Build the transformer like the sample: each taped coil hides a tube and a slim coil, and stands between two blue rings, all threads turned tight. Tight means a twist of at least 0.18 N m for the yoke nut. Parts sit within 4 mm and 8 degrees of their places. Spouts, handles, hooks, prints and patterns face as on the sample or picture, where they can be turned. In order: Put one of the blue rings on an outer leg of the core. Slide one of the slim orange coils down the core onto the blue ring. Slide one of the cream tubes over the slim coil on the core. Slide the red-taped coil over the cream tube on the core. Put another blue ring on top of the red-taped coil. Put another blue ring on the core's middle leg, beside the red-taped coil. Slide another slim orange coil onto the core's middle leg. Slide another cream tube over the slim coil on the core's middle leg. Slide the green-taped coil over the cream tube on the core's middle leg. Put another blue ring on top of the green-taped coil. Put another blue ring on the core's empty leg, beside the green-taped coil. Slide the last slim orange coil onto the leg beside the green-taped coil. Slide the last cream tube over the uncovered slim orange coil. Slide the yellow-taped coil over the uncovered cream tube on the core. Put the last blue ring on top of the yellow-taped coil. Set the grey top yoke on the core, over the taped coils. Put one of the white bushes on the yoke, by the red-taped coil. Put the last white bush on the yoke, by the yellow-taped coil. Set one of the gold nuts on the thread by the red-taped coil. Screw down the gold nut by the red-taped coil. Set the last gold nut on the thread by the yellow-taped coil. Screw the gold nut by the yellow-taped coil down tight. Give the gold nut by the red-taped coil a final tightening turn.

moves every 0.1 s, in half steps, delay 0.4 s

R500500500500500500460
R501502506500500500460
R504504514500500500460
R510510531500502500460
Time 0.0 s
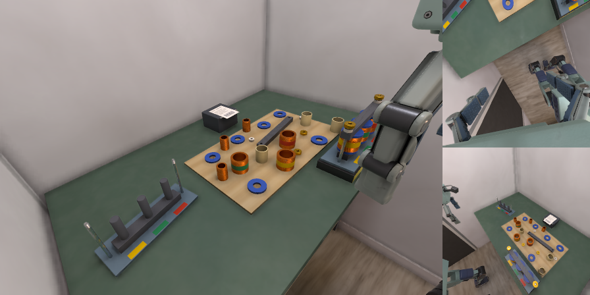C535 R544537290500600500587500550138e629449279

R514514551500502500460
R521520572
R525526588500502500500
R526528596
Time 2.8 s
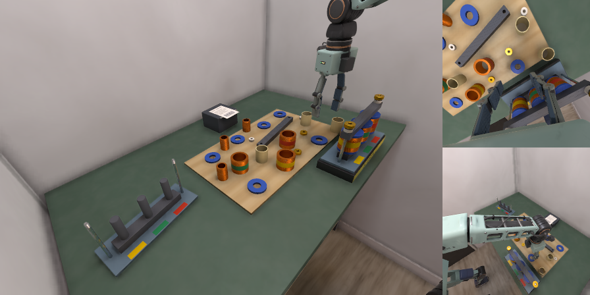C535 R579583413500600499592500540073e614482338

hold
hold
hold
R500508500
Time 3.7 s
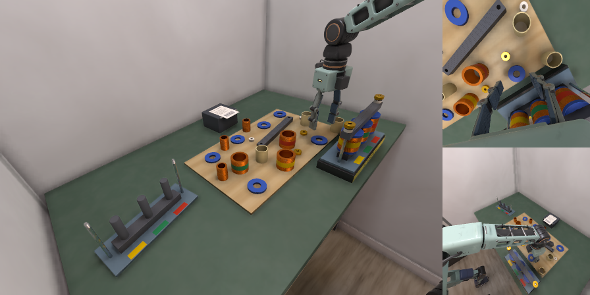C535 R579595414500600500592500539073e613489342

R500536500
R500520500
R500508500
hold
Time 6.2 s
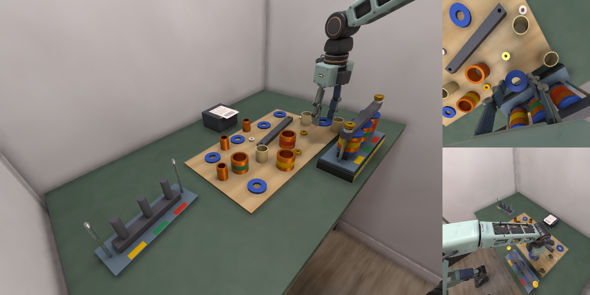C535 R579590414500600500592500539057e613487341

B503502502
B510506506
B520513512
B531520518
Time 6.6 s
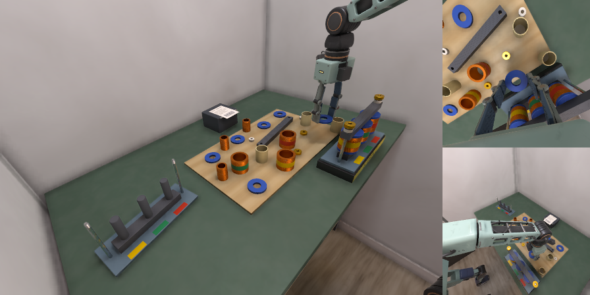C535 R579588414500600500592500539057e613486340

B539526524
B545531528
B550534531
R498500500 B551534531
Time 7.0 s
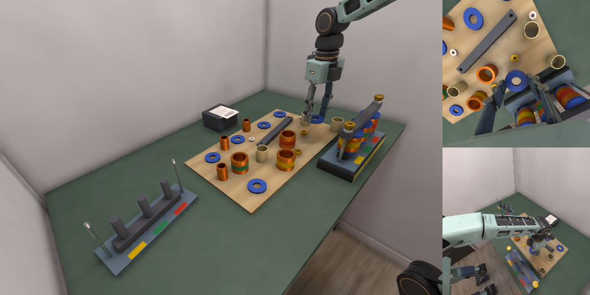C535 R570588416500600500591500541057e608486342

B550534531
B547532529
B543529527
B536524522
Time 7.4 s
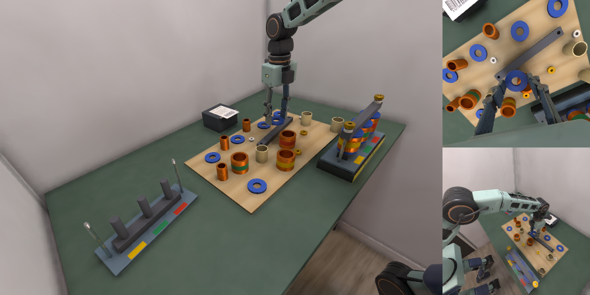C535 R534588419500600500587500549057e580486348

R502498500500500502500 B527518516
B517511511
hold
hold
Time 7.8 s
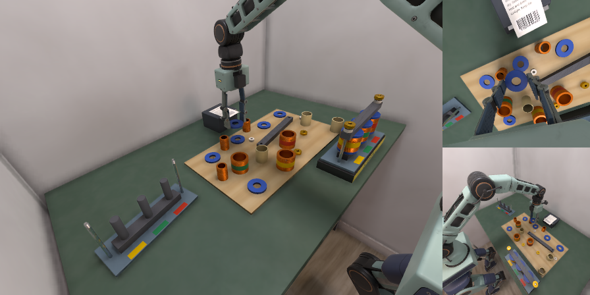C535 R499588418501600500582499557057e550486352

hold
hold
hold
hold
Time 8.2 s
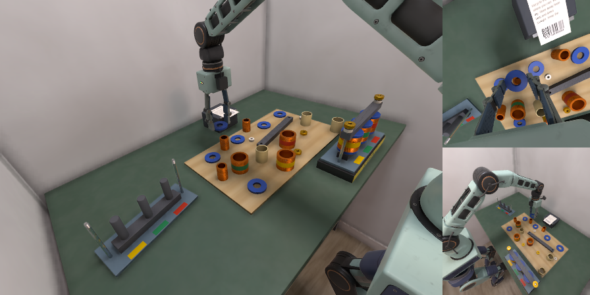C535 R488588418500600500581500559057e538486353

hold
R500490500
R498480496
R490470483500502500500
R479466464500506500500
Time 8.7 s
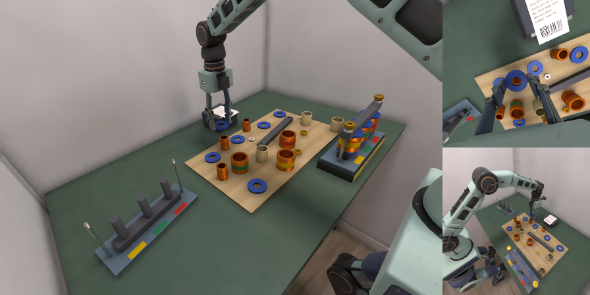C535 R489588418500600500581500559057e539486353

R467462442500510500500
R457462427500512500500
R454462419498514498500
R454462417498514498500
